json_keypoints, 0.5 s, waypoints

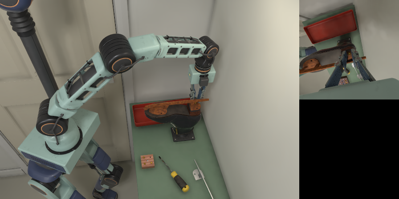R 488 373 1045, 0 -1 -100, 89 46 0, 18. Base. Camera 542 -382 1891, -22 61 -76, 94 34 0
{"arm": {"points": [487.5, 374.3, 1165.4, 471.0, 364.4, 1045.4, 505.0, 382.1, 1045.4]}, "base": [0.0, 0.0, 0.000]}

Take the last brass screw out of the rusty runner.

{"arm": {"points": [487.7, 374.1, 1163.2, 475.8, 366.9, 1043.2, 500.1, 379.5, 1043.2]}, "base": [0.0, -0.2, 0.000]}
